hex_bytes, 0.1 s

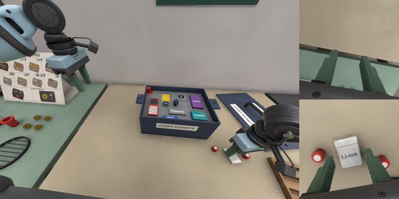R 338 421 144, 0 100 0, -99 0 -11, 50. L -254 223 323, 0 100 0, -11 0 -99, 38. Base. Head 6 43. Camera 1304, 0 68 73, 100 0 0

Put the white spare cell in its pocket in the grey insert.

7FF8068448008008008A8800800800800800800A7D800800800800800
